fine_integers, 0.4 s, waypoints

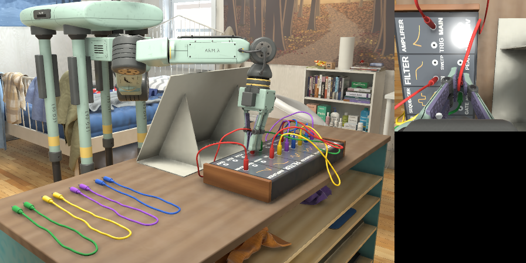R 786 -67 81, 1 -17 -98, -100 1 -1, 10. Base. Camera 1338 -927 368, -64 73 -24, 76 65 0
78569,-6705,8069,21255,-21457,1988,1042,0,0,0

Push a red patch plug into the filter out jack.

78624,-6700,7415,21240,-21353,1850,4162,-14,22,1
